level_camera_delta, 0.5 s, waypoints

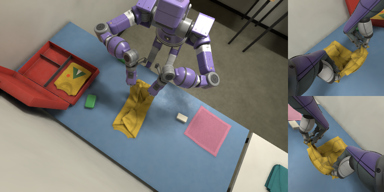R 4 939 422, 9 98 20, -11 21 -97, 0, tips 15 37 125, 21 51 126, 3 52 126, -13 47 122. L 130 939 365, 9 97 20, 65 -21 73, 1, tips 15 -36 125, 21 -51 126, 5 -53 125, -13 -47 122. Base. Camera 1899, 7 94 32, 100 -8 0

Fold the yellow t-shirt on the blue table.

R491484483502503500500t504534483i498481490m501490495r500501500 L495483481503498498499t504468485i498519491m500509495r500500500 B500500500
